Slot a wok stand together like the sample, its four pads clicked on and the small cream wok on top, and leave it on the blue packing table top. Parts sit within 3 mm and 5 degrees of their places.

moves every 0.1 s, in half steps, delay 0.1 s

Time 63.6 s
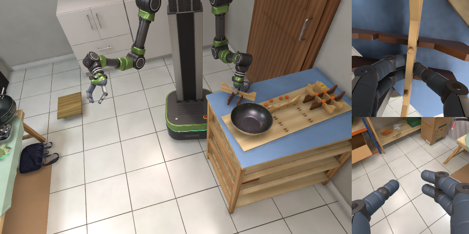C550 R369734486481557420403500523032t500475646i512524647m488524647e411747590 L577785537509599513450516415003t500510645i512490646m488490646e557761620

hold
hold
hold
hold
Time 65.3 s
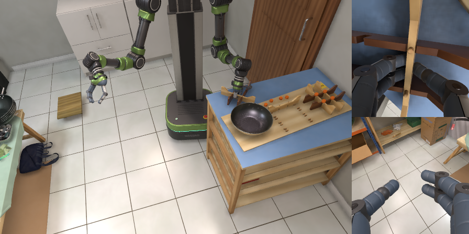C550 R369735486481557420403500523032t500475646i512524647m488524647e411747590 L577793537509599513450516415003t500510644i512490646m488490645e556762623

Lt500502500i500498500m500498500
Lt500503500i500497500m500497500
Lt500504500i500496500m500496500
Lt500509500i500493499m500493500
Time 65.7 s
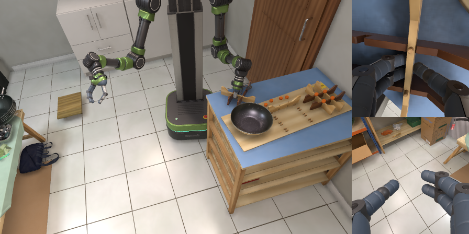C550 R369735486481557420403500523032t500475646i512524647m488524647e411747590 L577793537509599513450516415009t500513645i512487647m488487646e556762623

Li500494500m500494501
hold
Lt500502501
hold
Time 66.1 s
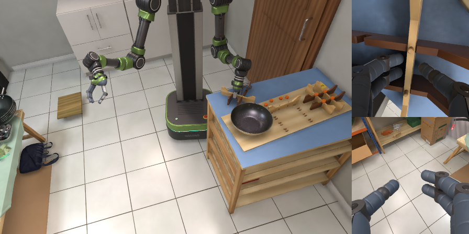C550 R369734486481557420403500523032t500475646i512524647m488524647e411747590 L577793537509599513450516415024t500521646i512480647m488481647e556762623

Li500499500
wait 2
L502480501
L503458502
L508424498500498500500
L520404494500492500500
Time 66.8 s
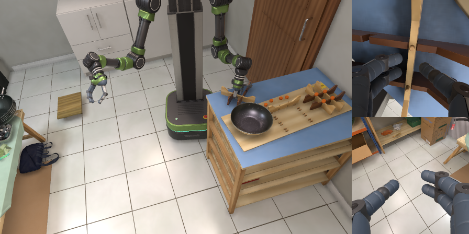C550 R369735486481557420403500523032t500475646i512524647m488524647e411747590 L578788537509599513450516415024t500521646i512480647m488481647e556761621

L552410479500480500500
L586430467499468502500
L612460456499458502500
L624480452499452502500
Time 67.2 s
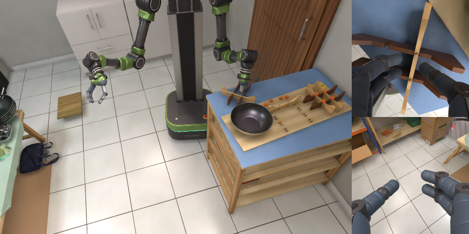C550 R369735486481557420403500523032t500475646i512524647m488524647e411747590 L589775532507599514464515408024t500521646i512480647m488481647e562759610

L628492449500450500500
L629496448498450499500
L629498448498450499500
L631500449497450498500
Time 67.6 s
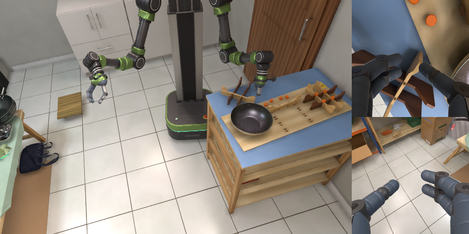C550 R369734486481557420403500523032t500475646i512524647m488524647e411747590 L610774523502599515491515402024t500521646i512480647m488481647e572755599

L631500449496450500500
L628498449496452500500
L621498452498454499500
L611498457498458499500
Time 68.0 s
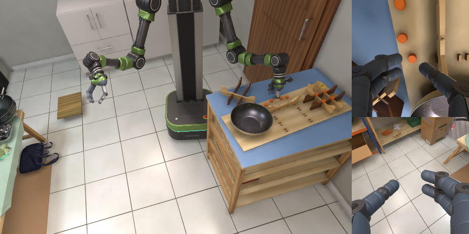C550 R369734486481557420403500523032t500475646i512524647m488524647e411747590 L631774514497599514518514403024t500521646i512480647m488481647e582748589

L589500465498466499500
L564500475497474498500
L536498485
hold
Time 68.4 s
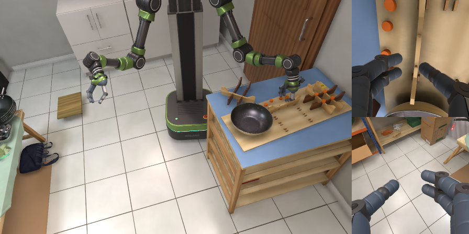C550 R369734486481557420403500523032t500475646i512524647m488524647e411747590 L643774509495599513534513407024t500521646i512480647m488481647e589743584

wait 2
L499500502
L499500502500500500500
L499506502
L499520502
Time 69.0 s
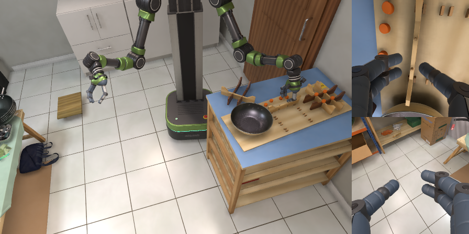C550 R369734486481557420403500523032t500475646i512524647m488524647e411747590 L644774509496599512535513407024t500521646i512480647m488481647e589742584

L499536502
L499554502
L499560502
L499560502
